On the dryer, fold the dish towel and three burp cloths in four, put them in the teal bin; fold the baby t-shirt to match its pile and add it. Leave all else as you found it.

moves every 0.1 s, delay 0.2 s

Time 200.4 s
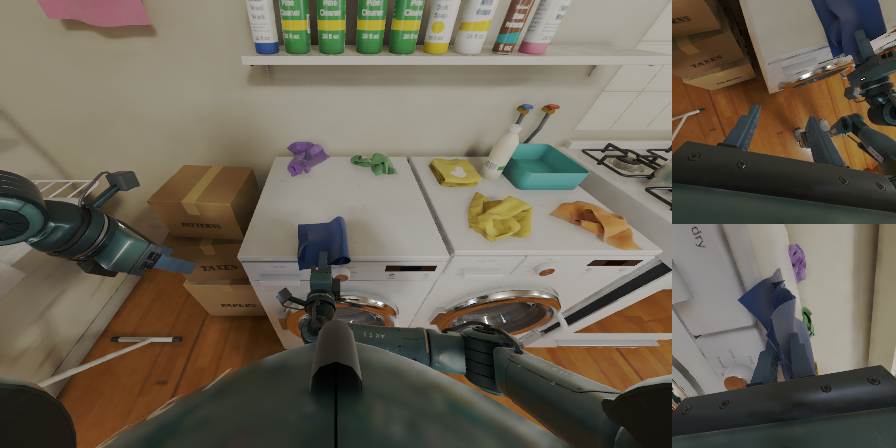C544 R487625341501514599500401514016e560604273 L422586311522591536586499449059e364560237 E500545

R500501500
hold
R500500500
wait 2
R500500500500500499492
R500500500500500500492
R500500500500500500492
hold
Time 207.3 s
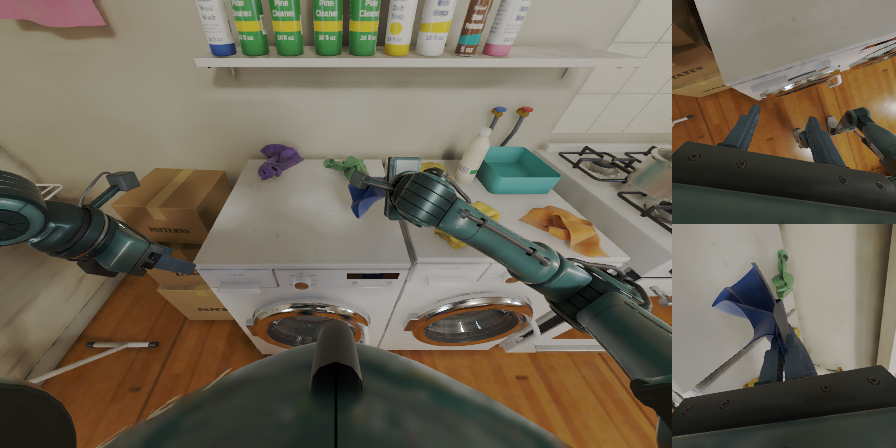C544 R526575355501547588501412547004e592579285 L422586311522591536586499449059e364560237 E500545

B508462500
B509461499
B509460499
B509460500
B509459500
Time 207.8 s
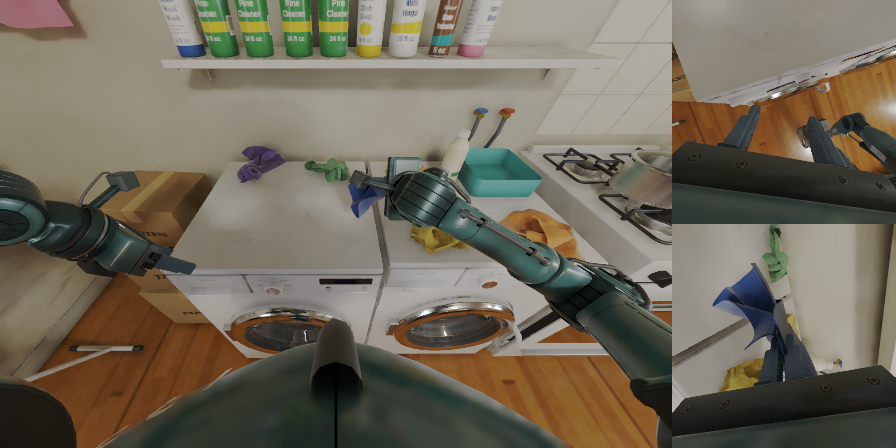C544 R526575355501547588501412547004e591579285 L422586311522591536586499449059e364560237 E500545

B509459500
B509459500
B510459500
B510459499
B509459499
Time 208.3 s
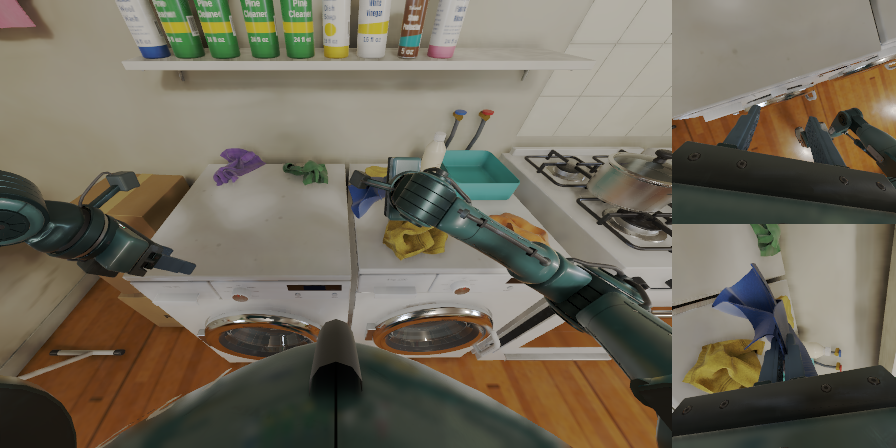C544 R526575355501547588501412547004e591579285 L422586311522591536586499449059e363560237 E500545

B509459500
B509460500
B509461500
B508462500
B508463500
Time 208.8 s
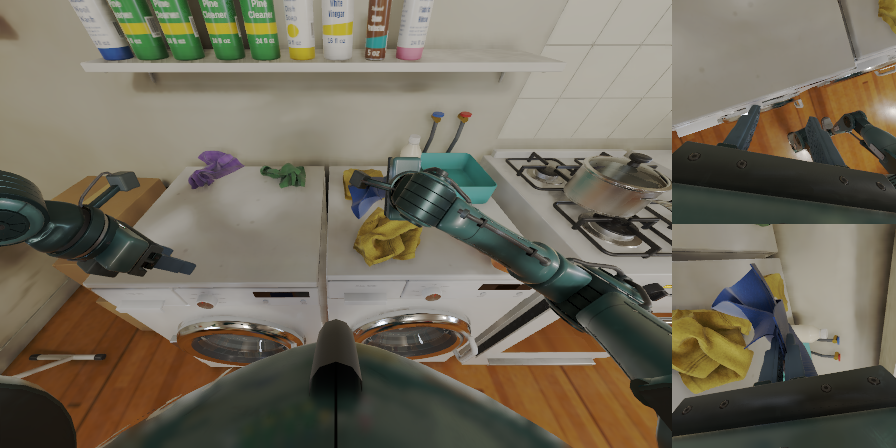C544 R526575355501547588501412547004e591579285 L422586311522591536586499449059e364560237 E500545

B508464499
B508465499
B508467500
B507469500
B507470500
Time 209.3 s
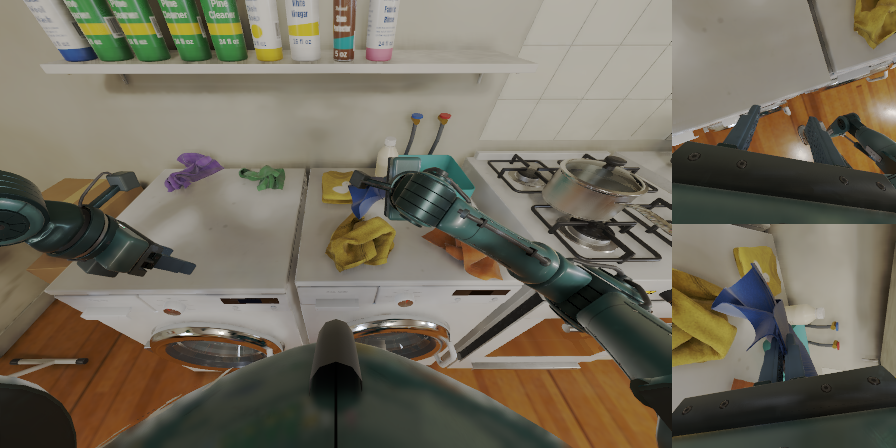C544 R526575355501547588501412547004e591579285 L422586311522591536586499449059e364560237 E500545

B506472500
B506474500
B505476500
B505478500
B505480500
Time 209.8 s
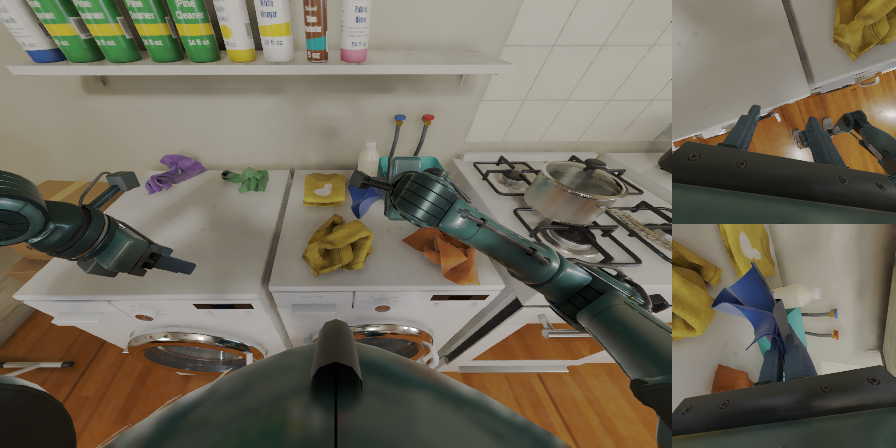C544 R526575355501547588501412547004e591579285 L422586311522591536586499449059e363560237 E500545

B504482499
B503485500
B503488500
B502490500
B502492500
